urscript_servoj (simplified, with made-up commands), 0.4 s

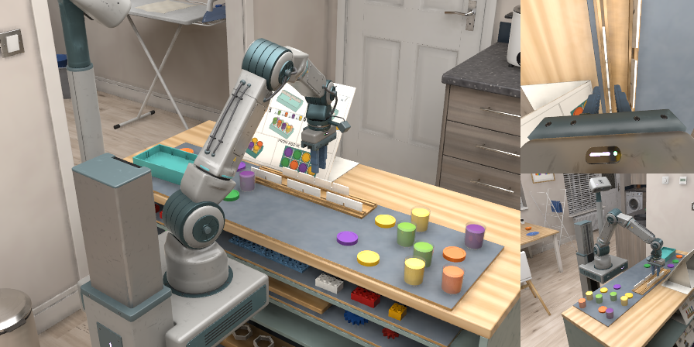R joints 18 30 27 97 -16 57 -76, 577 13 84, -1 -1 -100, -100 -1 1, 26. Torso joints 490. Base. Camera -840 -947 910, 69 57 -44, 63 -78 -2
servoj([0.3145, 0.5247, 0.4634, 1.7007, -0.2821, 0.9887, -1.3288])
rq_move(195)
set_torso([0.490])
set_base([0.000, 0.000, 0.0000])

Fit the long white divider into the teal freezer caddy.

servoj([0.3118, 0.5344, 0.4576, 1.7169, -0.2880, 0.9616, -1.3197])
